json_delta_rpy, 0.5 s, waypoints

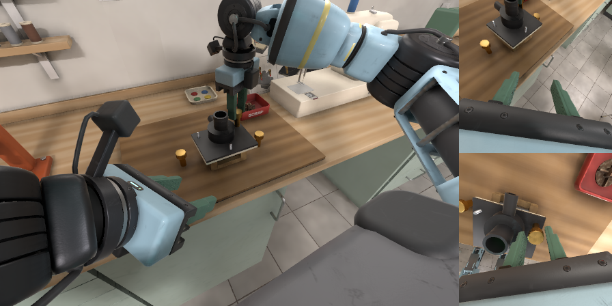R 566 -266 1026, 1 0 -100, 46 -89 0, 33. L 361 -67 1062, 36 -64 -68, -88 -48 -1, 56. Base. Head -29 45. Camera 188 -39 1308, 63 -34 -70, -48 -88 0

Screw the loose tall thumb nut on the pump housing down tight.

{"right": {"position": {"x": 0.0, "y": -0.1, "z": 0.7}, "rotation": {"roll": -0.1, "pitch": -0.1, "yaw": 63.9}}, "left": {"position": {"x": -0.1, "y": -0.1, "z": 0.2}}}
